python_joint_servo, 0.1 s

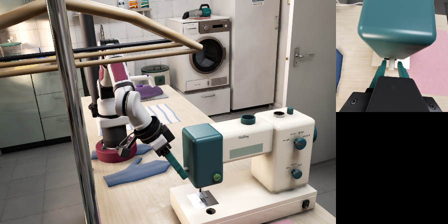R joints 91 48 66 7 84 -127, 108 -511 1077, 50 0 -87, 0 -100 0, 32. Camera -126 -1206 1527, 27 89 -36, 95 -31 -6
arm.servo_j([1.596, 0.830, 1.144, 0.130, 1.467, -2.225])
arm.gripper.move(0.032)

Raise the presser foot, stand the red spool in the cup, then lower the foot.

arm.servo_j([1.625, 0.788, 1.127, 0.079, 1.559, -2.267])
